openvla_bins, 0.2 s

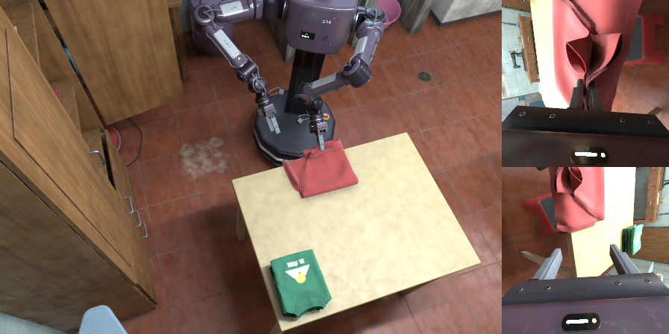R 105 -166 1856, 37 89 27, 21 20 -96, 80. L 328 -89 1952, 19 97 13, -19 -9 98, 6. Base. Camera 2505, 3 -46 -89

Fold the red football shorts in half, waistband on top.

128 128 128 128 128 128 185 128 128 127 128 128 128 10 128 128 128
